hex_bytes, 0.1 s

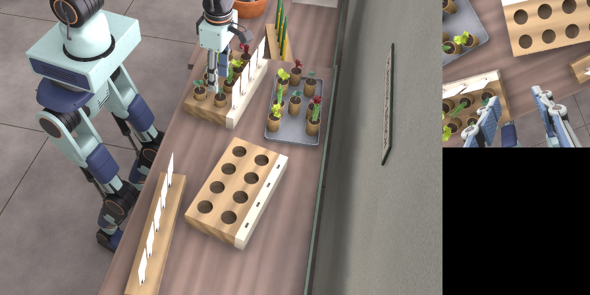R -6 838 918, 0 100 0, -40 0 -91, 52. Camera 1091, 0 77 63, 100 0 0

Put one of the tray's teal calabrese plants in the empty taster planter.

8B072E8608008008009F8
